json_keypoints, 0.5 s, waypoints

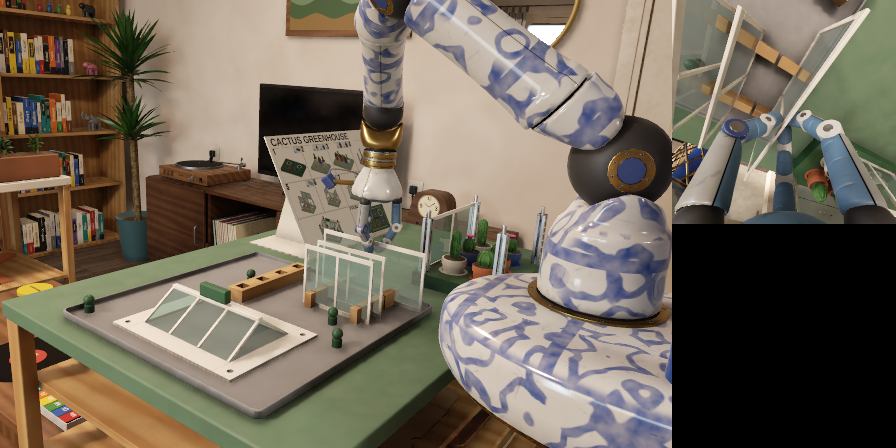R 479 -152 107, 0 0 -100, 0 -100 0, 5, tips 0 -11 147, 9 6 148, -8 6 148. Base. Camera -59 727 410, 56 -79 -25, -80 -59 6
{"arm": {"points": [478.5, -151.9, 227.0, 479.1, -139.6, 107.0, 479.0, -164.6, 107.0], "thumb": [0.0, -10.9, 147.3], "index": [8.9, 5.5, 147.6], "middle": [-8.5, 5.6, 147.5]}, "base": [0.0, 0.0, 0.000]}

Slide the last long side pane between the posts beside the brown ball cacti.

{"arm": {"points": [478.5, -152.3, 232.9, 479.1, -125.1, 112.9, 479.0, -179.7, 112.9], "thumb": [0.0, 18.8, 125.7], "index": [-25.1, -15.1, 115.3], "middle": [25.8, -14.9, 114.7]}, "base": [0.1, 0.1, 0.000]}
